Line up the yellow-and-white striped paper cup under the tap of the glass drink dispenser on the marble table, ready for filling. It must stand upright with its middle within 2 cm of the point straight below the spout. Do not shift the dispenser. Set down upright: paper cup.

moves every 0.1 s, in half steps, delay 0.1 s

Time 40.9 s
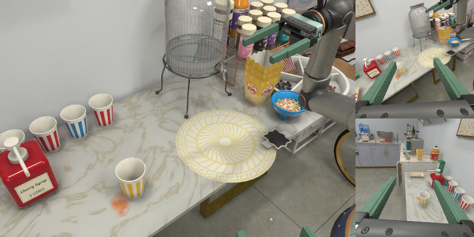C542 R544586399414517452452504588080e606645436 L531593300483525596598515513080e556645220

hold
R496506498
R490514498500502497500
R476530496503504495500
R461548493504504492500
R450564489506506488500
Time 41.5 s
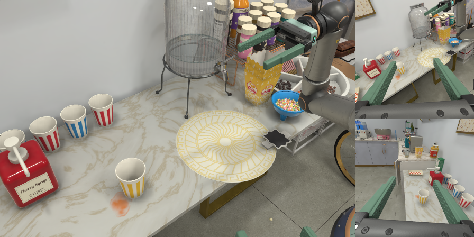C542 R540591398413520454454504589080e606647435 L531593300483525595598515513080e556645220

R443576490507508487500
R439582488507508487500
R436584488506508485500
R439582488506508485500
R439582488507508487500
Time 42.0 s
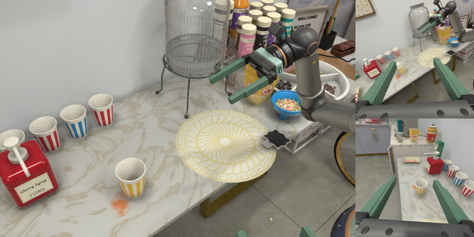C542 R524612395414534461461505592080e609653432 L531593300483525595598515513080e556645220

R437582489507508487500
R437582489507508484500
R437582489507510484500
R437582489507510487500e473494499
R438580491506508488500e463506489
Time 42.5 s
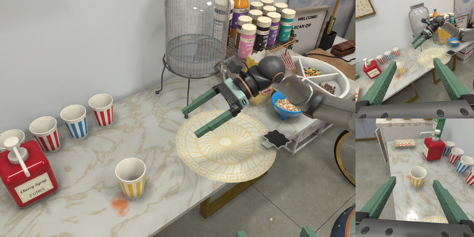C542 R506638391418550472469503595080e606651433 L531593300483525595598515513080e556645220

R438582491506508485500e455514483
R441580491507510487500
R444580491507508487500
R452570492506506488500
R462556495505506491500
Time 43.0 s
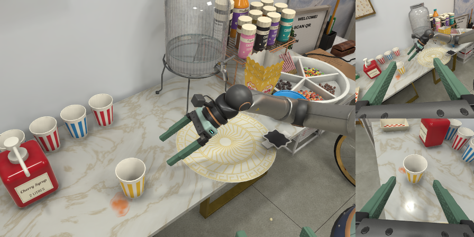C542 R490659388423561480475501597080e594655427 L531593300483525595598515513080e556645220

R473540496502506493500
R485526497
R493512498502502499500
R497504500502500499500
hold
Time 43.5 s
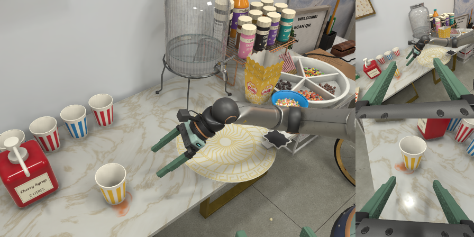C542 R486665387425564483478500598080e590657423 L531593300483525595598515513080e556645220

hold
hold
R492502496
R479504494
R460510486
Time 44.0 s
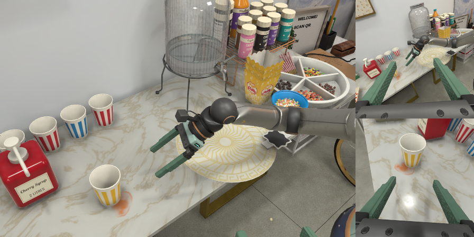C542 R484666386425564483478500598080e588658422 L531593300483525595598515513080e556645220

R447514479
R433520475
R429522473
R431524476498502501500
R438528481
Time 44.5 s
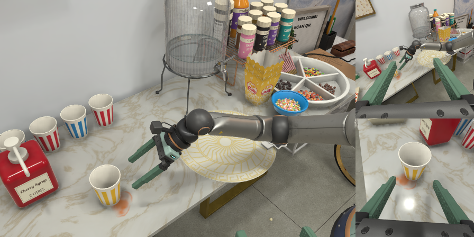C542 R467671380425564483478500598080e575658411 L531593300483525595598515513080e556645220

R443536484
R451540488
R457538491
R462532492
R472524494500500500500
